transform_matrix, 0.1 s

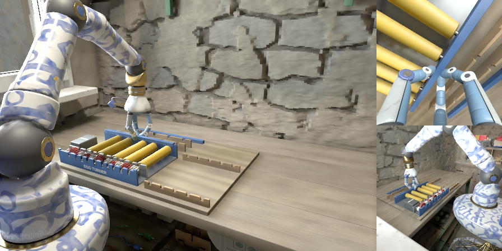R 535 125 63, -9 -1 -100, 100 -1 -9, 7, tips 0 -16 145, 6 7 142, -5 7 142. Base. Camera -223 -541 433, 81 49 -32, 51 -86 -3
matrix: 0.009 0.996 -0.087 0.535 1.000 -0.010 -0.009 0.125 -0.010 -0.087 -0.996 0.063; gripper: 0.007; thumb: 0.000 -0.016 0.145; index: 0.006 0.007 0.142; middle: -0.005 0.007 0.142
base: 0.000 0.000 0.000

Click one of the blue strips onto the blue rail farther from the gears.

matrix: 0.009 0.996 -0.091 0.535 1.000 -0.010 -0.011 0.125 -0.011 -0.091 -0.996 0.050; gripper: 0.010; thumb: 0.000 0.008 0.132; index: -0.013 -0.007 0.127; middle: 0.014 -0.008 0.126
